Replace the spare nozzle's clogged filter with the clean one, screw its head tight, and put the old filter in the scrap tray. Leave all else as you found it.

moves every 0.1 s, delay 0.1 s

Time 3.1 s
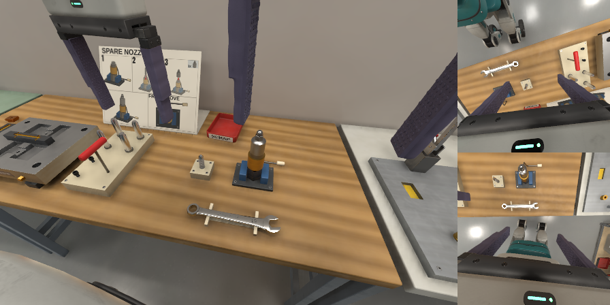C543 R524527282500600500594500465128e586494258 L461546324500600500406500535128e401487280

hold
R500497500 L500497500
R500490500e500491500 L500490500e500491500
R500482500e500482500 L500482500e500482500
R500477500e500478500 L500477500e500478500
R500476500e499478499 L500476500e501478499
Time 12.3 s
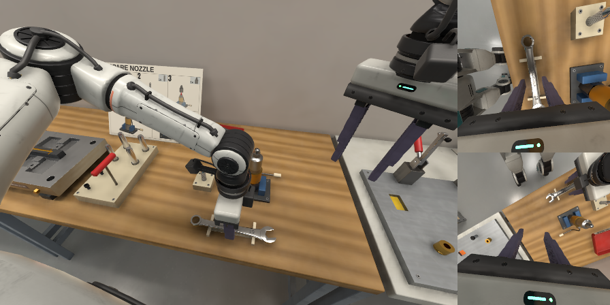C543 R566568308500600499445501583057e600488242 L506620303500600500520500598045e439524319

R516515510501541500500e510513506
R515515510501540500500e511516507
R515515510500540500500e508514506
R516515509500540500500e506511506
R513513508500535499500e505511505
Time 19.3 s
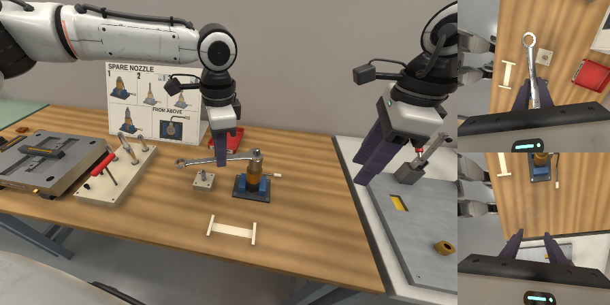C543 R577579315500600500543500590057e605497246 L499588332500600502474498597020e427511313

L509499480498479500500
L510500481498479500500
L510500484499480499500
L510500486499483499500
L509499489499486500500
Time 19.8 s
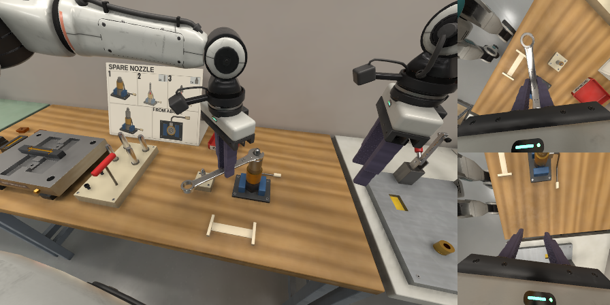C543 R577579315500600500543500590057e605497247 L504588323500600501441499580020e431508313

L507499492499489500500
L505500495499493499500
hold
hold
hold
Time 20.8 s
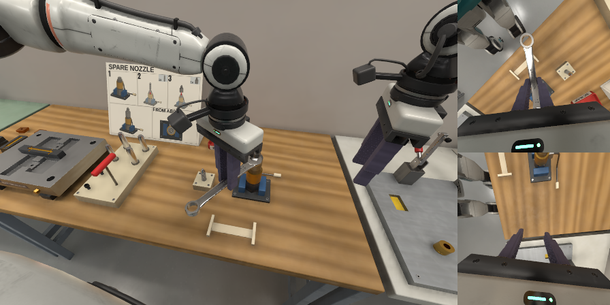C543 R577579315500600500543500590057e605497247 L503590312501600500434500575020e429507312

L503527486499534500500
L507531489500539501500e513517510
L508534490500540500500e516516509
L507540491500538500500
L506544493500532499500
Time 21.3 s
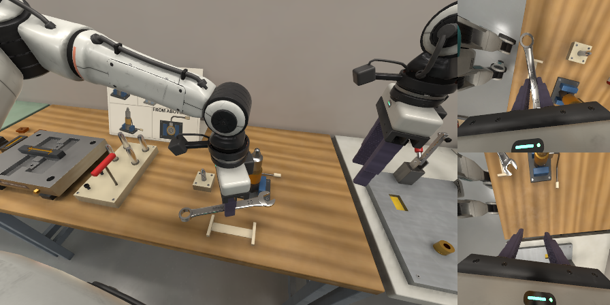C543 R577579315500600500543500590057e605497247 L505606305500600499496501600020e435517317

L503538496500520499500
L501528498500508500500
L500520499
L500513500
L500506500e502500500
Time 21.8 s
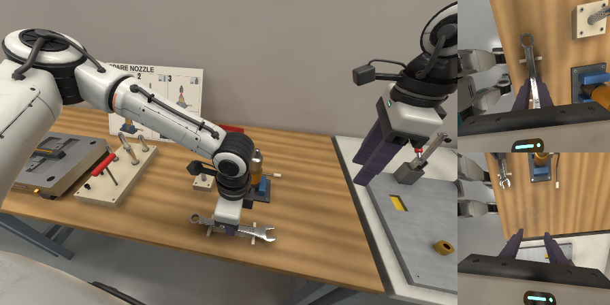C543 R577579315500600500543500590057e605497247 L506624303500600499521501598020e440526320

hold
hold
L500499500501500500500
hold
hold
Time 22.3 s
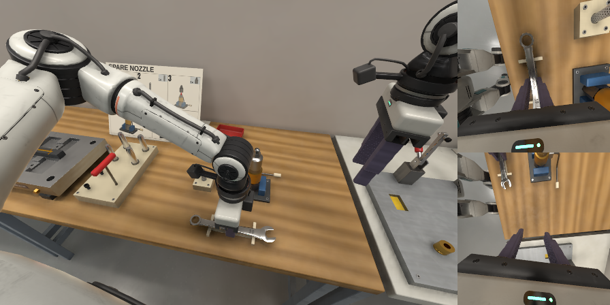C543 R577579315500600500543500590057e605497247 L506624303500600500521500598020e440525320

L500500500500500500526
hold
hold
hold
hold
hold
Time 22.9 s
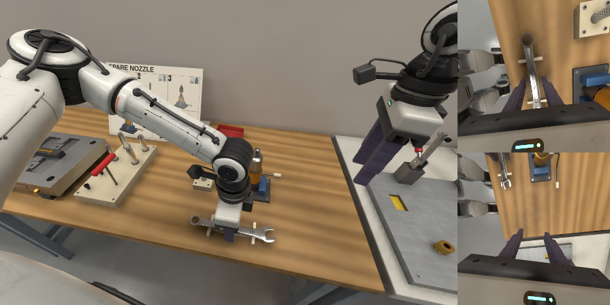C543 R577579315500600500543500590057e605497247 L506624303500600500521500598046e440525320

R499500501 L500498500
R490499504500501500500 L500490500
R480498508500503500500 L500480501
R468498514500504500500 L498467502500502500500
R460497518500505500500 L494457504500506500491
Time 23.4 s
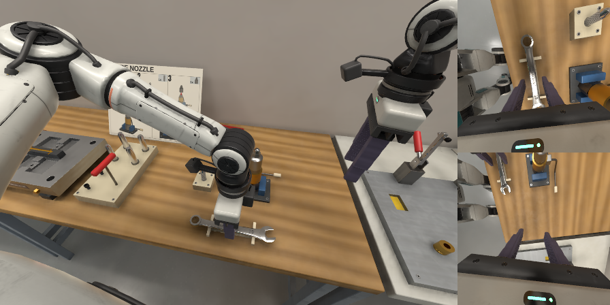C543 R569578319500600500547500588057e599496252 L506615304500600500522500598046e437521318

R456496519500505500500 L486455511500516500500e474480490
R454496519500506500500 L478460518499526500500e466486489
R453497520500506500500 L471469524499535500500e462497489
R453497521501506500500 L466477528500540501500e461502488
R454497520501506500500 L465482529500541501500e464506488
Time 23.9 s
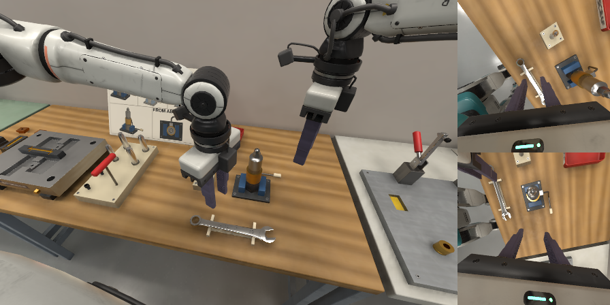C543 R544576330500600499556500583057e579499264 L493596314501600500568500573037e419516312

R455498519501505500500 L465483528500542501500e467506487
R459503518500505500500 L465484529501542500500
R465511515500504501500 L465484529501542500500
R479521510501502501500 L465485528500541501500
R492529504501501500500 L468485527500539501500
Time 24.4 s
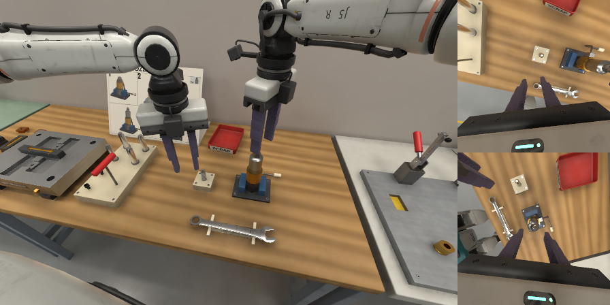C543 R524580338500600499563501578057e560508272 L474586330501600499600499503037e403520305

R499532501 L474488522501533501500e487501491
R500532501 L481491516501524500500
R500527500 L489495508500513500500
R500521500
R501512501
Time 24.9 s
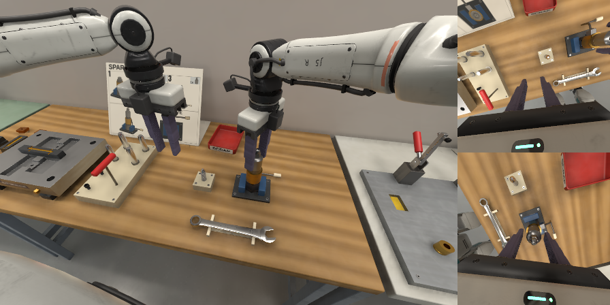C543 R523595338500600500563500578057e560513274 L465582338501600499594499466037e398521302

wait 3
R500500500500500500460
R500500500500500500460
R500500500500500500460
hold
hold
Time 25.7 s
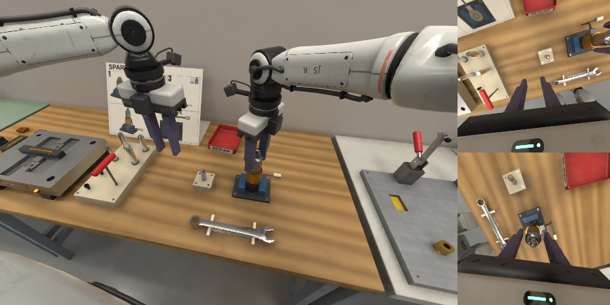C543 R524597339500600500563500578045e560515275 L465582338500600500594500466037e398521303

R501500500500500500463
L500500501
hold
R500500500500493500500
R500500500500482500500
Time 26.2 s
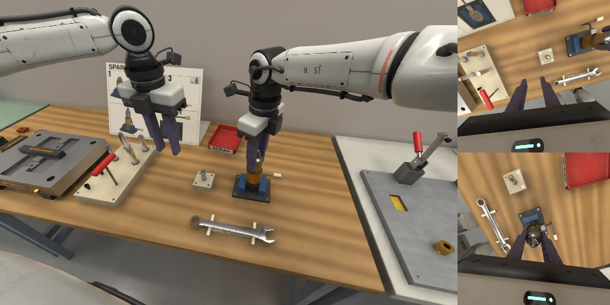C543 R524597338500600500562500579038e561515275 L465582338500600500594500466037e399521303

R500500500500469500500
R500500500500456500500
R501500500500449500500
R501500500500448500500
R501500500500448500500
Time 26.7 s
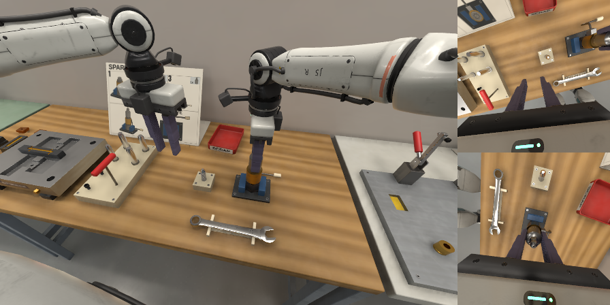C543 R524597338500600500493500600038e563517276 L465582338500600500594500466037e399521303

R500500501500447500500
R500500501500447500500
R500500501500447500500
R500500501500447500500 L500500500
R500500501500448500500
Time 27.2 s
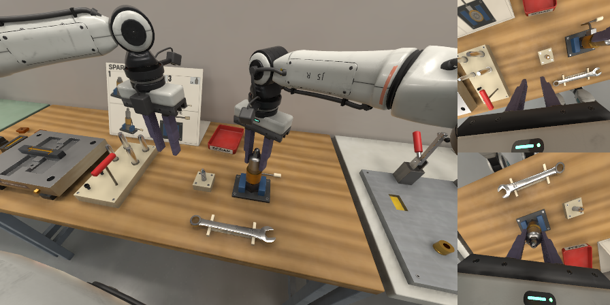C543 R524597339500600500412500547038e565521276 L465582338500600500594500466037e399521303

R500500501500448500500
R500500501500447500500e501502500
R500500501500447500500
R500500501500447500500
R500500501500447500500
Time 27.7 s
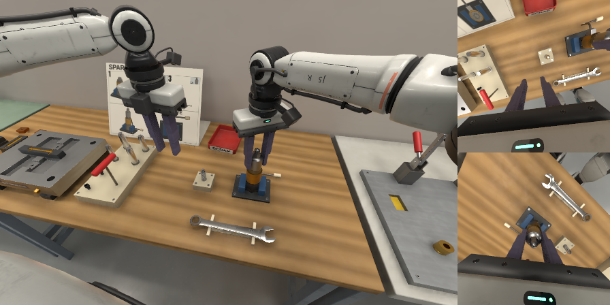C543 R524597338500600500413500450038e566523277 L465582338500600500594500466037e398521303

R500500501500447500500
R500500501500448500500
R500500501500448500500
R500500501500447500500
R500500501500447500500
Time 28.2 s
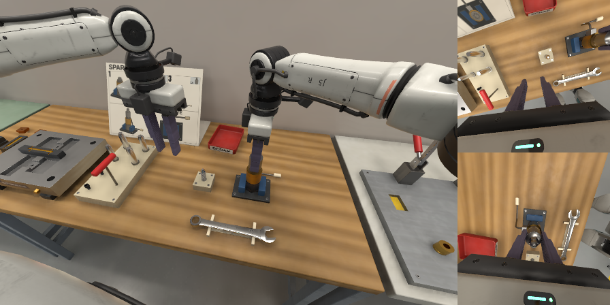C543 R524597339500600500496500400038e567526277 L465582338500600500594500466037e399521303

R500500500500447500500
R500500500500447500500
R500500500500448500500
R500500500500448500500
R500500500500447500500
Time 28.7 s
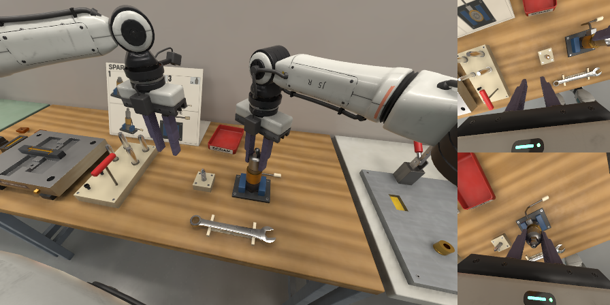C543 R524597338500600500582500443038e567528278 L465582338500600500594500466037e399521303

R500500500500447500500
R500500500500453500514
R500500500500462500512
R500500500500475500500
R500500500500489500500
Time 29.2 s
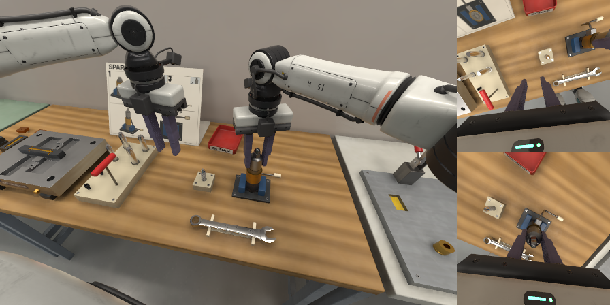C543 R524597339500600500597500524038e567529278 L465582338500600500594500466037e398521303

R500500500500504500500e500496499
R500500500500519500500
R500500500500533500500
R500500500500544500500
R500500500500551500500
